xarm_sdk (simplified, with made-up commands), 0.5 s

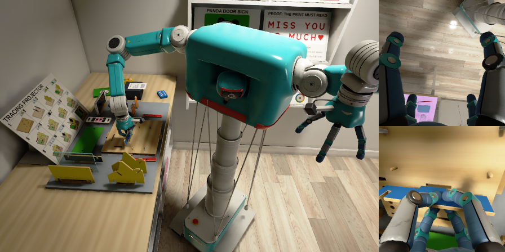R 315 -402 79, -17 -13 -98, 97 -17 -15, 6, tips 0 -10 122, 10 0 123, 0 9 123, -9 0 123. L 265 390 464, 0 0 -100, 0 -100 0, 126, tips 0 73 123, 73 0 123, 0 -73 123, -73 0 123. Base. Camera 829 377 862, -61 -47 -63, -62 78 2
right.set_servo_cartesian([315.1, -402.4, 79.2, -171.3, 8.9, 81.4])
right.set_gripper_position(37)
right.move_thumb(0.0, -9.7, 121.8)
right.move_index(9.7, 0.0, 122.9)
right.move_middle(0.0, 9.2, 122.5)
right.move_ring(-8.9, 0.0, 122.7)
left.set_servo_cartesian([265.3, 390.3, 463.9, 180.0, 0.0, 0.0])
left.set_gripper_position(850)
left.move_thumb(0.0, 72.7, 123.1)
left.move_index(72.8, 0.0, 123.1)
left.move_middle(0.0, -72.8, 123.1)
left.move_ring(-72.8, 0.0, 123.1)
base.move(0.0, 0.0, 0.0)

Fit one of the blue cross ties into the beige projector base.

right.set_servo_cartesian([318.5, -401.8, 74.9, -172.8, 7.8, 83.0])
right.set_gripper_position(0)
right.move_thumb(0.0, 8.3, 109.8)
right.move_index(-20.2, 0.0, 99.3)
right.move_middle(0.0, -19.9, 99.9)
right.move_ring(20.1, 0.0, 99.6)
left.set_servo_cartesian([265.2, 390.4, 463.8, 180.0, 0.0, 0.0])
